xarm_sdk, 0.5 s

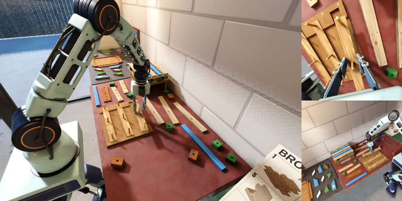R 412 247 74, -12 -2 -99, 99 -12 -12, 35. Base. Camera 219 -402 630, 31 75 -59, 92 -39 -1
arm.set_servo_cartesian([411.8, 247.4, 73.8, -173.3, 2.2, 83.1])
arm.set_gripper_position(214)
base.move(0.0, 0.0, 0.0)

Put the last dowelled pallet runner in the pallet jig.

arm.set_servo_cartesian([410.7, 289.7, 51.1, -172.7, 1.2, 89.9])
arm.set_gripper_position(0)
base.move(0.1, 0.0, 0.0)
